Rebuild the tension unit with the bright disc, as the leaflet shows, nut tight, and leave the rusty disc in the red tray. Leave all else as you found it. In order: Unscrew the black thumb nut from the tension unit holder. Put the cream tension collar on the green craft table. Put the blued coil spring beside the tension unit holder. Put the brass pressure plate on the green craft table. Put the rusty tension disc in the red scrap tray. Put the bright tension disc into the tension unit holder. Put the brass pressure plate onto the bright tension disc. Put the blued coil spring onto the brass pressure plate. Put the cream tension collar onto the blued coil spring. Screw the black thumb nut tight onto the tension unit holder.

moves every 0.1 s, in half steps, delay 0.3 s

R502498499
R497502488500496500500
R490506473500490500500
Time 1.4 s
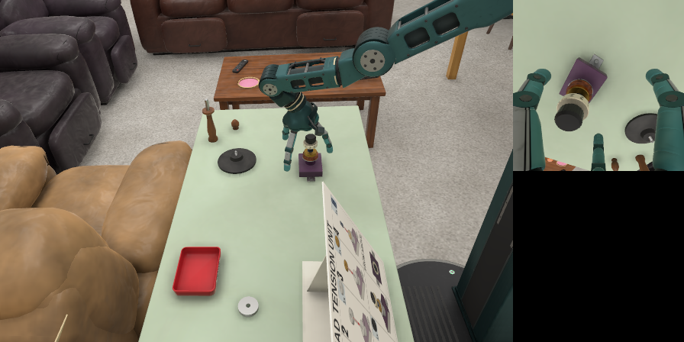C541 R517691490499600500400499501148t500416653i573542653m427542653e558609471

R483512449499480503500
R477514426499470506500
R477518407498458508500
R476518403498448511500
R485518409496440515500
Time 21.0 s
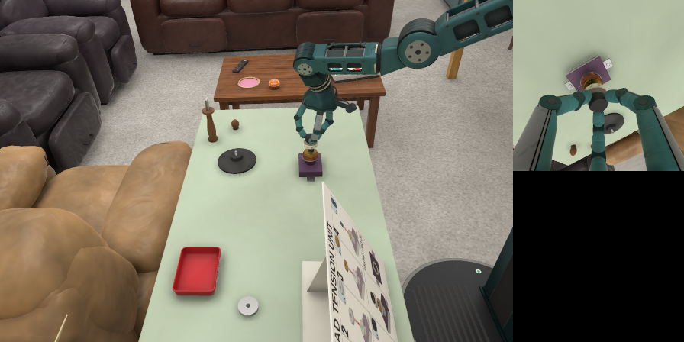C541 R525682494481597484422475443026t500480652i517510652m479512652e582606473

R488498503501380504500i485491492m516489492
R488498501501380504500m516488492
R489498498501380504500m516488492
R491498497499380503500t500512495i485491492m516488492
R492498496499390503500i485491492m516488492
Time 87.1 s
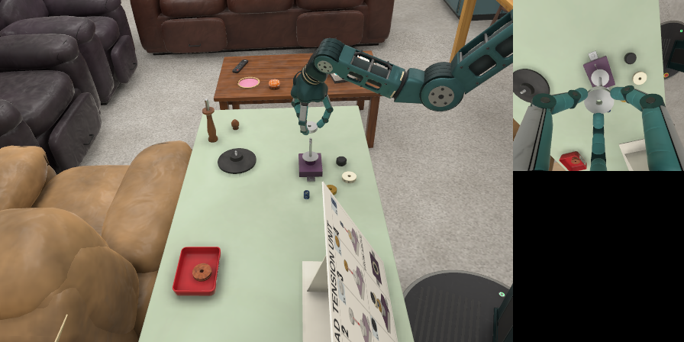C541 R523671494500600500560500420040t500473652i525515652m475514653e595627460

R506538501
R501518502t500508498m512494495
R502506499i488493495m512494495
R502502499m512495495
Rt500508497m512495495
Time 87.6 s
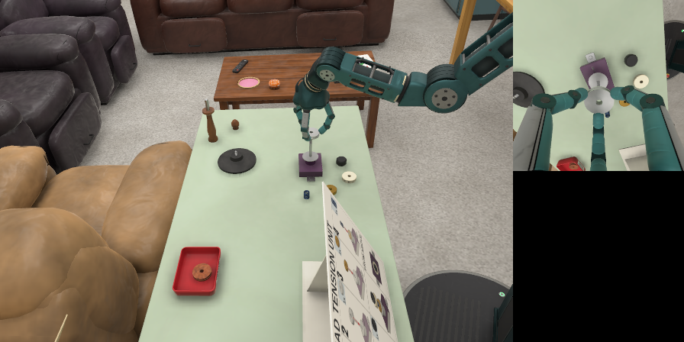C541 R524678495500600500560500420040t500473652i525515652m475514652e597628460

Rm512495495
Rm512495495
Rm512495495
R500498500m512495495
R499498498m512495496
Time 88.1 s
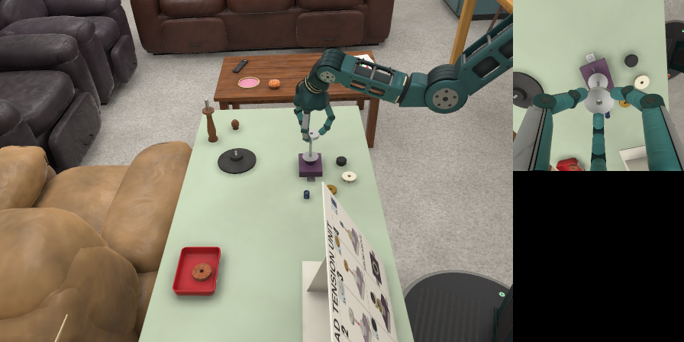C541 R524678495500600500560500420040t500473652i525515652m475514652e597628460

Rm512495496
Rm512495496
Rm512495496
Rm512495496
R500502500m512495496
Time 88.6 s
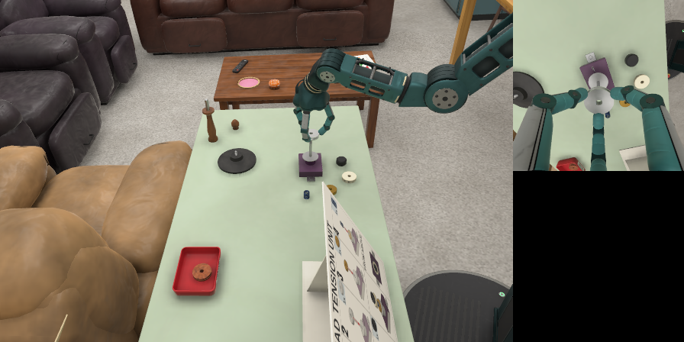C541 R524678494500600500560500420040t500473652i525515652m475514652e597628460

R500504500498500501500m512495496
R498508501m512495496
R498510501m512495496
R500510500m512495496
R500510500m512495496
R500508500m512495496
R500504500m512495496
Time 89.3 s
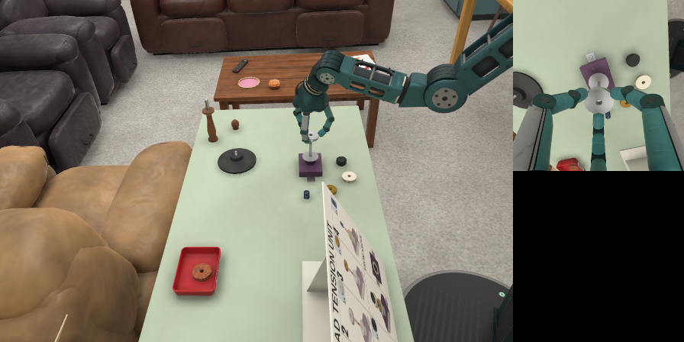C541 R524679494500600500560500420040t500473652i525514652m475514652e597628460

Rm512495496
Rm512495496
Rm512495496
R500508500m512495496
R500522500m512495496
R500534500m512495496
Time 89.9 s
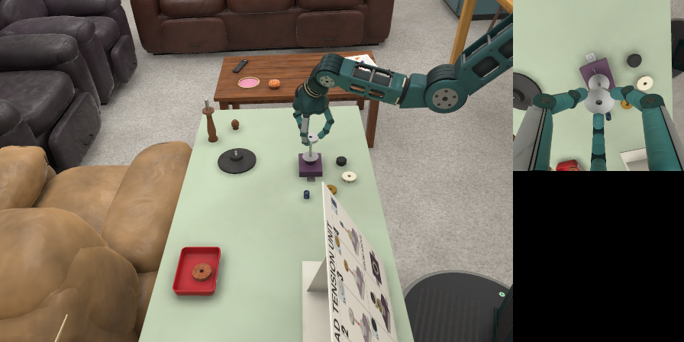C541 R524681494500600500560500420040t500473652i525514652m475514652e597628460

R500540500m512495496
R500542500m512495496
R500542500m512495496
R500536500m512495496
R500526500m512495496
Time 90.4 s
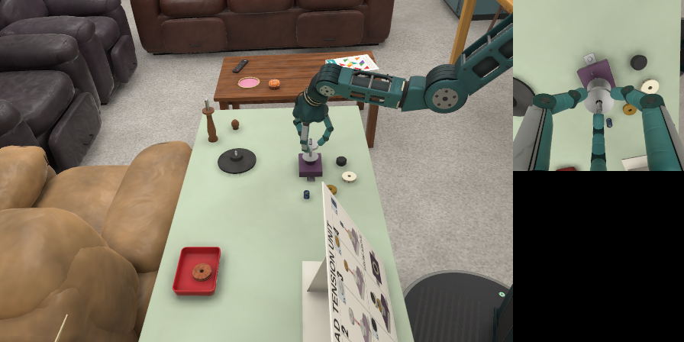C541 R524690494500600500560500420040t500473652i525514652m475515652e597628460

R500516500m512495496
Rm512495496
Rm512495496
Rm512495496
Rm512495496
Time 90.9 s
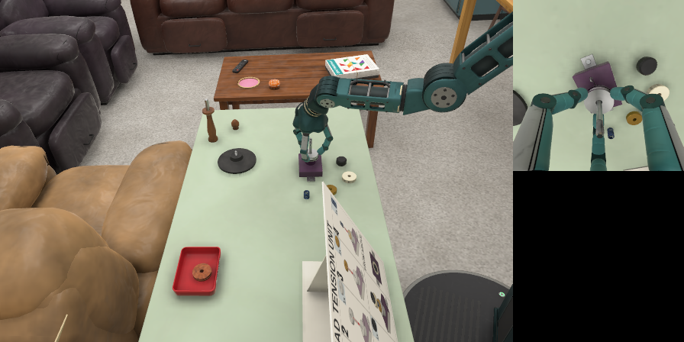C541 R524696494500600500560500420040t500473652i525514652m475515652e597628460

Rt500504499i494496498m506497498
R500498500t500501500i499500500m501500500
Rt500499500i501500500m499500500
R500496500t500498500i501501500m499501500
R500490500t500498500i502501500m498501500
R500478500t500497500i502501500m498501500
R502464499t500496500i503502500m497502500
R502450499t500496500m498501500
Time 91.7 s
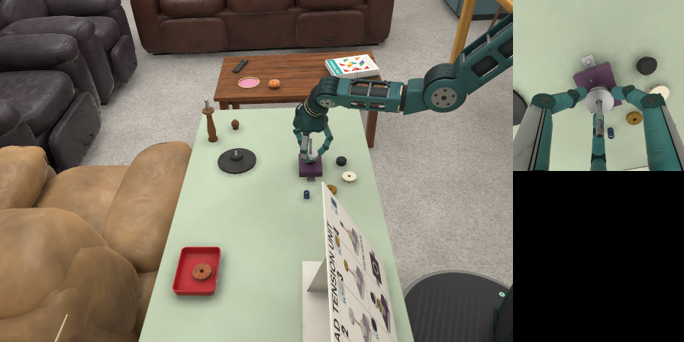C541 R524696494500600500560500420044t500471653i527515653m473515653e597628460

R500442500
R500440500
R501450490500496500500
R503468472503492501500
R508492454503488501500
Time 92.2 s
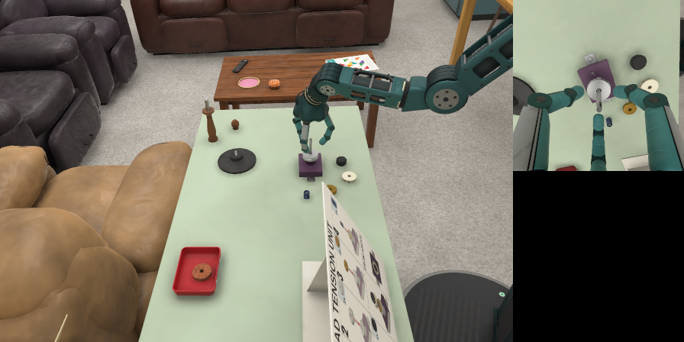C541 R524684494499600500560500420052t500466653i530517653m471517653e598628460

R515512442503484501500
R520534436500484500500
R526550435500486500500
R531562439499490498500
R532566443497492499500
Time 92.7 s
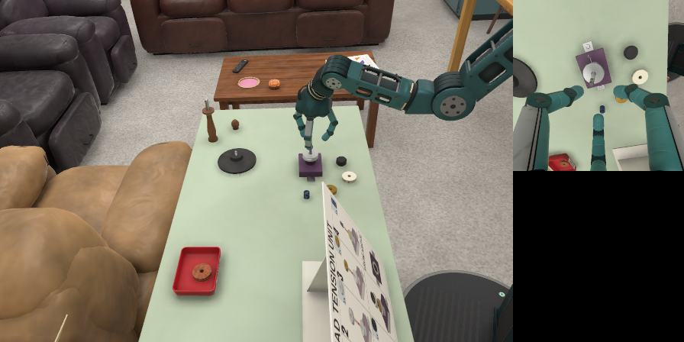C541 R526680484498600502568502427052t500466653i530517653m471517653e603633454

R530562451497494499500
R527554461499496498500
R518538473499498498500
R508518487
hold
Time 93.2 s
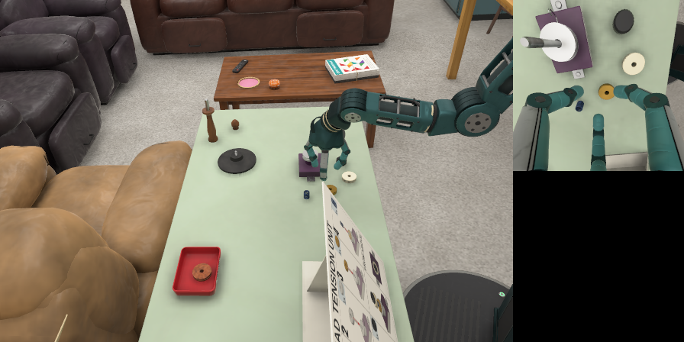C541 R534696469499600501574501433052t500466653i530517653m471517653e613639448

hold
hold
R498516501i499500500
R499532503
R501538502
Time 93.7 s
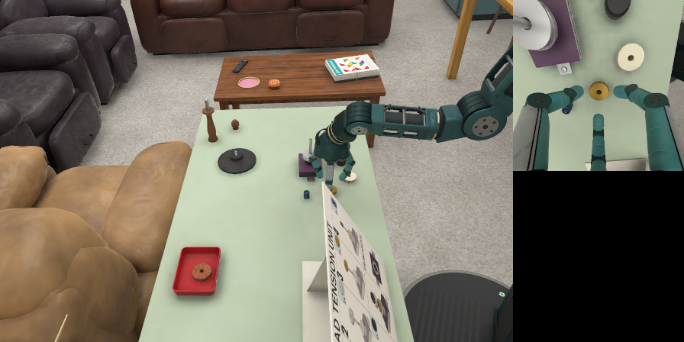C541 R536699467500600500574500433052t500466653i530517653m471517653e615639447

R501534502
R500520500
hold
R500500500
hold
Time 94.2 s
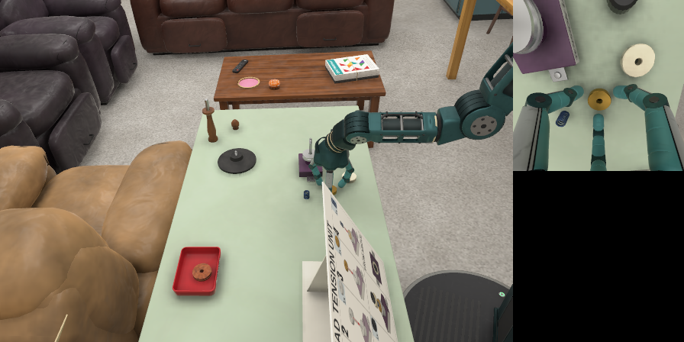C541 R536707467500600500574500433051t500466653i529517653m471517653e614639447

Rt500504500i497498500m503499500
Rt500506500i495497500m504497500
hold
Rt500506500i495497500m504497500
Rt500506500i495497500m504497500
Rt500506500i495497500m504497500
Rt500506500i495497500m505497500
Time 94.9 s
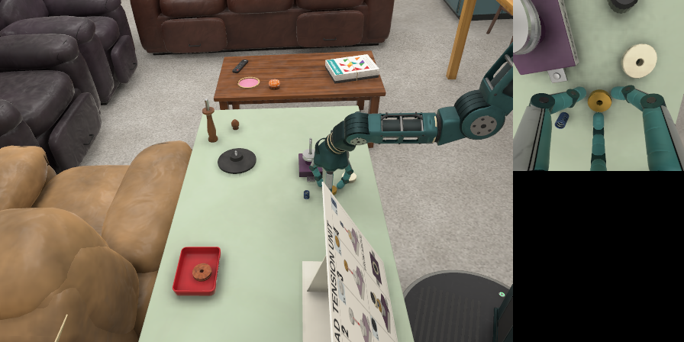C541 R536707467500600500574500433042t500471653i525515653m474515653e614639447

Rt500503500i500500499m500500499
Rt500504498i495497498m505497498
Rt500507496i490494495m510495495
Rt500509495i487492494m513493494
R500492500t500509496
R498480501
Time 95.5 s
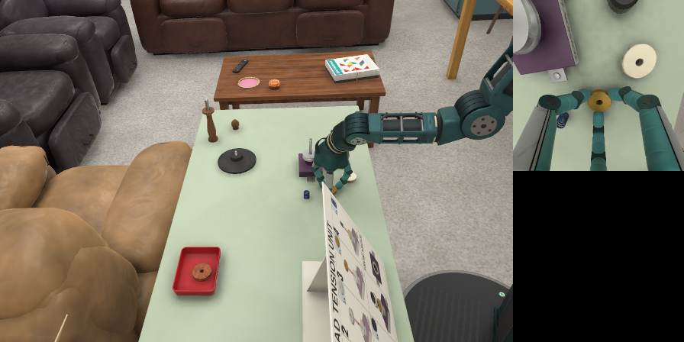C541 R536707467500600500574500433034t500477653i522513653m477514653e614639447

R491462511500502500500t500508497m512494496
R484444523
R474428534501504502500
R469422544502506503500
R468422553501508502500
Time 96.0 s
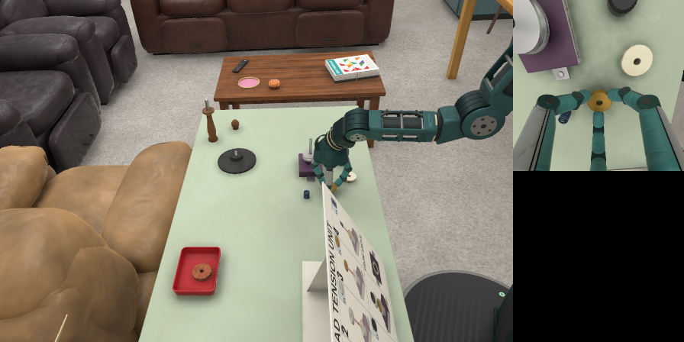C541 R534702468500600500574500432032t500478652i521512652m477513652e612638448

R469424559500508500500
R474434563500512500500
R479450567499516498500
R485472565498516497500
R492488556498514497500
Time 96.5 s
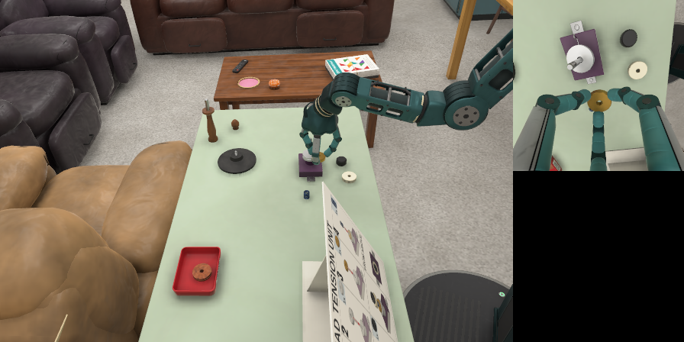C541 R527682482498600501569502428032t500478652i521512652m477513652e603633454

R496500534
R498506511
R500506500
R501502497
hold
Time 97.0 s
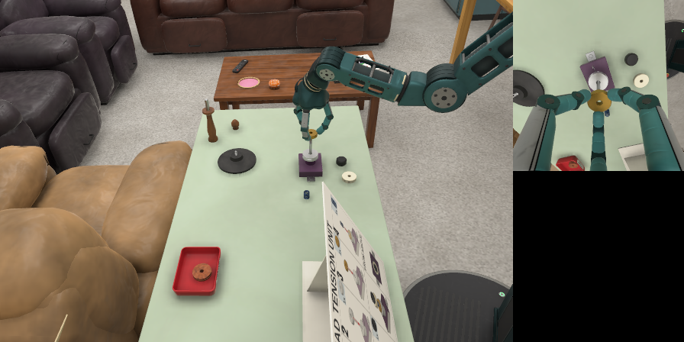C541 R524677495500600499561499421032t500478652i521512652m477513652e597628460

hold
R500506500
R500512500
R500514500
R500512500
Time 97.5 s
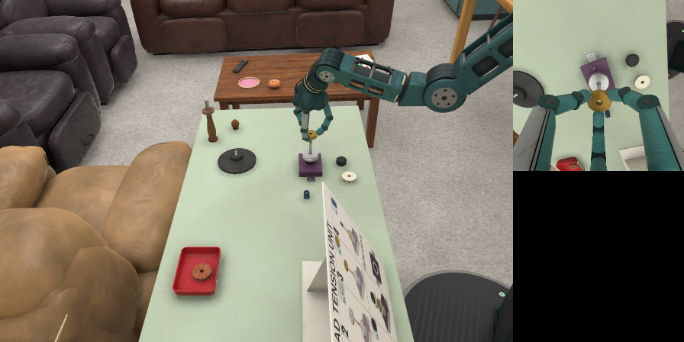C541 R524678495500600500561500421032t500478652i521512652m477513652e597628460

R500508500500502500500
hold
Ri488494495m512494495
hold
R500502500
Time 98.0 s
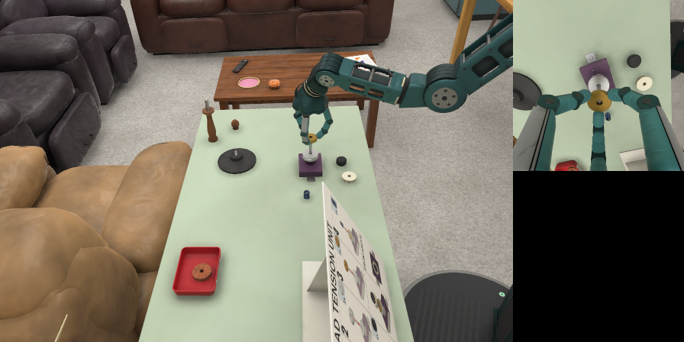C541 R524681495500600500560499420032t500478652i521512652m477513652e597628460

R500516500
R502534499
R502546499i488494495m513494495
R500546500i488494495m513494495
R500538500i488494495m513494495
R500528500i488494495m513494495
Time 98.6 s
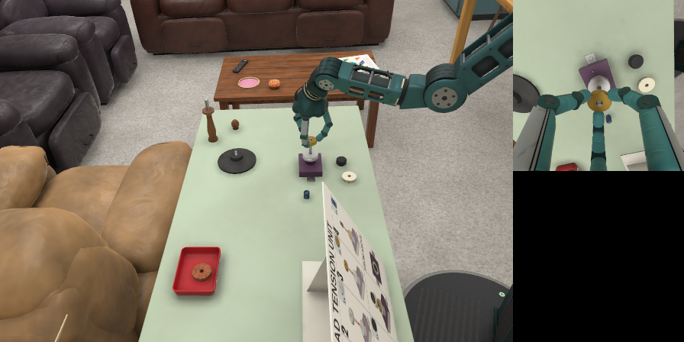C541 R524686495500600500560499420032t500478652i521512652m477513652e597628460

R500514500i488494495m513494495
Ri487494495m513494495
Ri487494495m513494495
R502500499i487494495m513494495
Ri488495495m513494495
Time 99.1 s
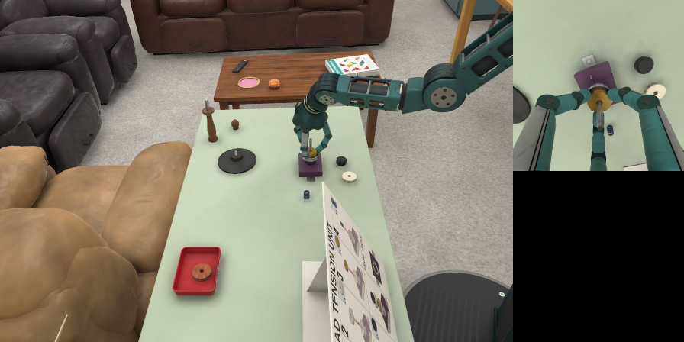C541 R524694495500600500560500420032t500478652i521512652m478513652e596628460

Ri488495495m513494495
Rt500504499i494497498m507497498
R500498500t500499500i499500500m501500500
R500496500i501500500m499500500
Rt500499500i501501500m499501500
R500492500t500498500i502501500m498501500
R500482500t500497500i502501500m498501500
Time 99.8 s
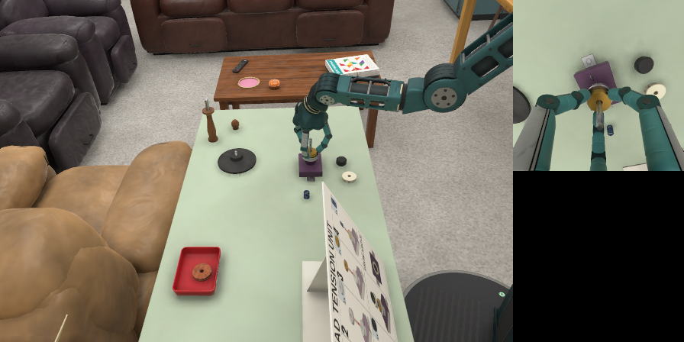C541 R524693494500600500560500420035t500476653i522513653m476514653e597628460

R500468500t500494500i504502500m496502500
R500456500m498501500
R500450500
R500448500
R499456488500498500500t500499500
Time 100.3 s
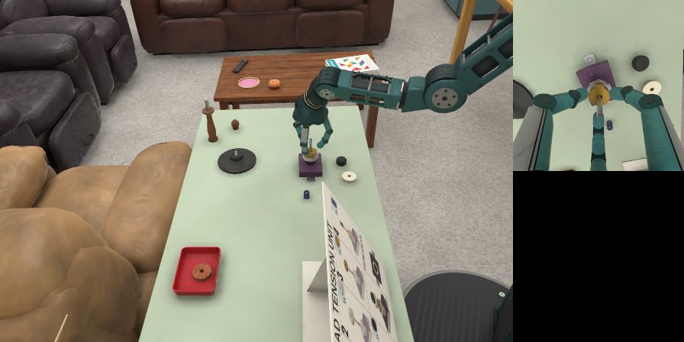C541 R524688494500600500560500420042t500472653i525515653m474515653e597628460

R497470471500494500500
R496492450500490500500
R491512436500488500500
R489532428500486500500
R486546425500484500500
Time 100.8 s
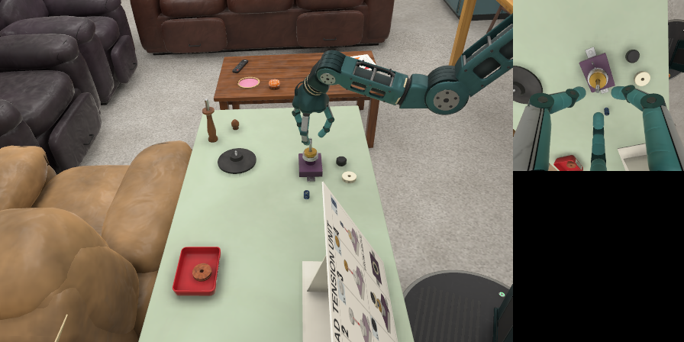C541 R523678489499600500564500423045t500469653i527515653m473516653e598629457

R486558425500482500500
R486560428500482500500
R489558436500484500500
R489550447498488501500
R493534464498492501500
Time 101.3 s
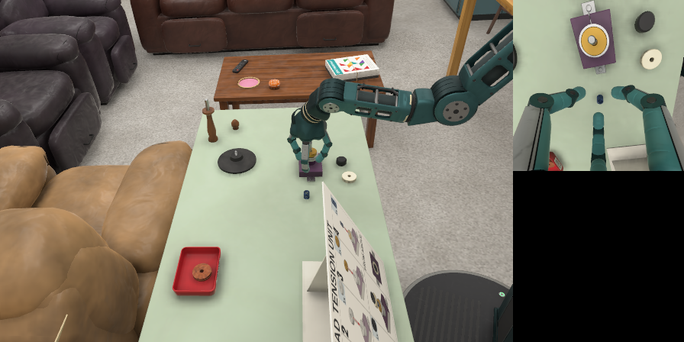C541 R520690469500600500574500433045t500469653i527515653m473516653e599631449

R497514485
hold
R501500502
hold
R500510500t500505500i495497500m505497500
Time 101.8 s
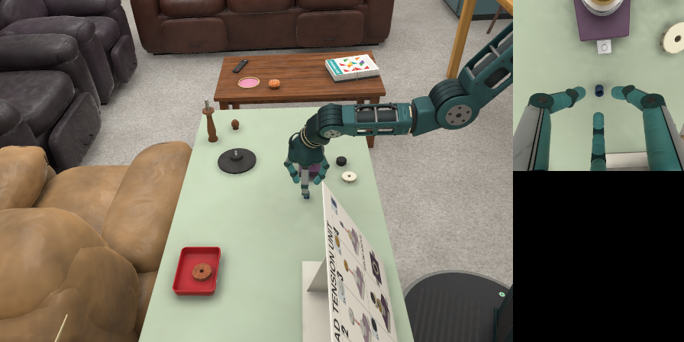C541 R518698461500600500579500438045t500469653i527515653m473516653e598630447

R500528500
R501540502t500505500i495497500m505497500
R501542502i497498499m503498499
R501530502t500505498i493496497m507496497
R500514500t500501499i498499499m502499499
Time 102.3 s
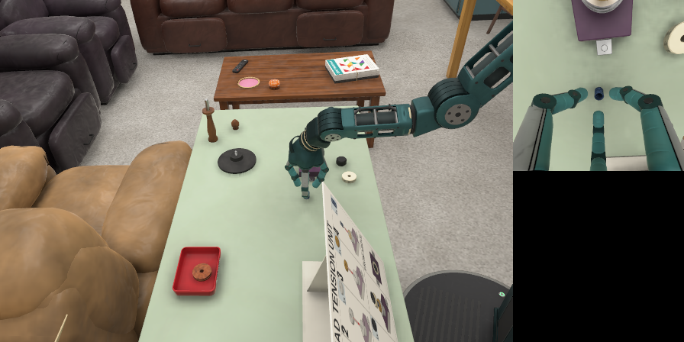C541 R518703461500600500578500438036t500474653i522513653m477513653e596630447

Rt500504499i495497498m505497498
Rt500505498i493496497m507496497
Rt500507498i491495496m509495496
Rt500501501i500500502m500500502
Rt500500502i502501503m498501503
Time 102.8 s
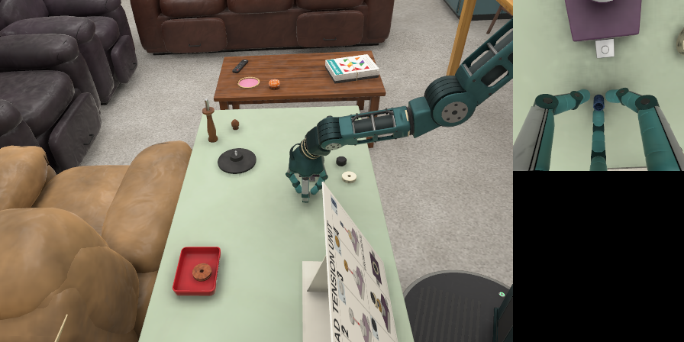C541 R518707462500600500578500438026t500478651i518510651m482510651e595629447

Rt500497501i504502502m496502502
Rt500503499i496497498m505497498
Rt500507497i490494495m510494495
Rt500503501i498499501m502499501
Rt500497501i504502502m496502502
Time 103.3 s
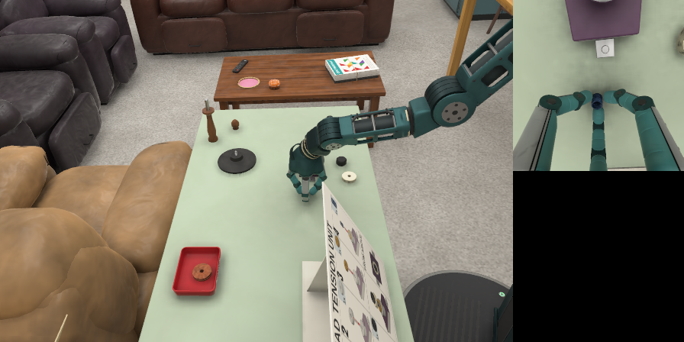C541 R519707462500600500578500438020t500480651i515509651m485509651e595629447

Rt500500499i501500500m500500501
Rt500504498i495497497m505497497
Rt500509497i490494495m511494495
Rt500496502i503502502m498501501
Rt500499501i501500501m501500500
